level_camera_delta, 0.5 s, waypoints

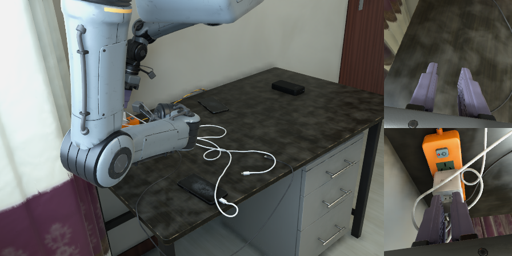R -300 526 1284, -35 92 -17, 57 6 -82, 14. L -179 536 940, -47 72 51, 73 0 68, 30. Base. Camera 1380, -3 45 89, 100 7 0

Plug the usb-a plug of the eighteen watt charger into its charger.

R502503505485500509486 L500500500
